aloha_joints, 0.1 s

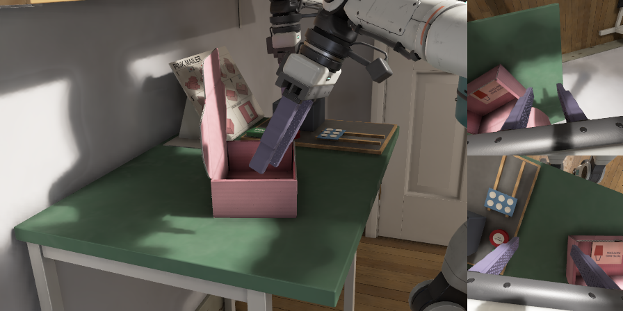R joints 83 42 -76 98 -90 101 -116, 458 -198 932, -7 3 -100, 14 99 1, 112. L joints 78 51 -74 120 -119 89 -136, 506 206 945, 46 1 -89, 33 93 18, 50. Torso joints 341. Camera 481 904 1200, 10 -94 -33, -99 -9 -5
[1.357, 0.894, -1.291, 2.098, -2.076, 1.546, -2.377, 0.39, 1.447, 0.741, -1.330, 1.717, -1.564, 1.759, -2.028, 0.87, 0.341]

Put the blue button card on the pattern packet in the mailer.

[1.357, 0.894, -1.291, 2.098, -2.077, 1.547, -2.376, 0.39, 1.429, 0.901, -1.309, 1.797, -1.552, 1.763, -2.072, 0.87, 0.341]
